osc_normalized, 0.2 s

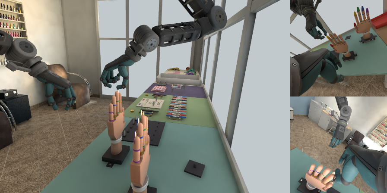R 51 -46 267, 2 7 -100, 80 60 6, 9, tips 18 29 108, 18 63 108, 6 43 74, -10 40 66. L 150 122 204, -1 -2 -100, 49 87 -2, 24, tips 15 -27 124, 24 -67 125, 6 -67 125, -10 -40 66. Camera -503 283 425, 72 -63 -28, -66 -75 2

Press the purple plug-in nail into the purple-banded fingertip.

[0.020, -0.033, 0.053, -0.006, -0.004, -0.014, 0.87, 0.000, 0.000, 0.000, 0.000, 0.000, 0.000, 0.000, 0.000, 0.000, 0.000, 0.000, 0.000, 0.000, 0.000, 0.000, 0.000, 0.000, 0.000, 0.49, 0.000, 0.000, 0.000, 0.000, 0.000, 0.000, 0.000, 0.000, 0.000, 0.000, 0.000, 0.000]
